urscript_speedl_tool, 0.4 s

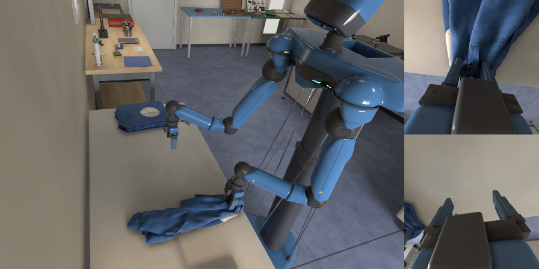R -82 920 1140, 0 100 0, -33 0 95, 94. L 236 1013 811, -10 99 -3, -31 0 95, 47. Base. Camera 1061, 6 60 80, 99 -10 0

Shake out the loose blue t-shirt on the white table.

speedl(in_tool([0.000, 0.000, 0.000, 0.00, 0.00, 0.00]), a=5) # right
rq_move(0) # right
speedl(in_tool([0.020, 0.001, -0.066, -0.01, -0.11, 0.08]), a=5) # left
rq_move(127) # left
set_base([0.000, 0.000, 0.000])
